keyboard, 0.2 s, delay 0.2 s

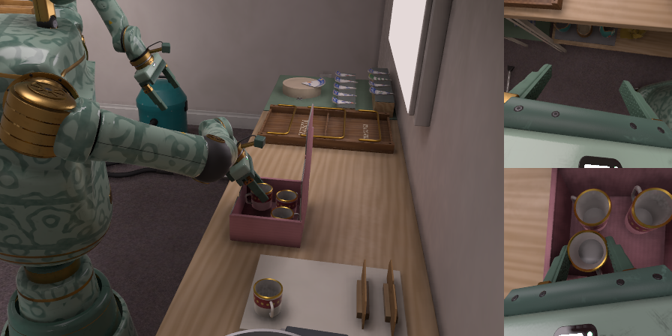R 30 662 1155, 57 82 4, 7 0 -100, 55. L -255 499 1468, 50 85 15, -20 28 -94, 110. Base. Camera 726, 0 46 89, 100 0 0

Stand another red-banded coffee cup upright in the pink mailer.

R> f2 z14
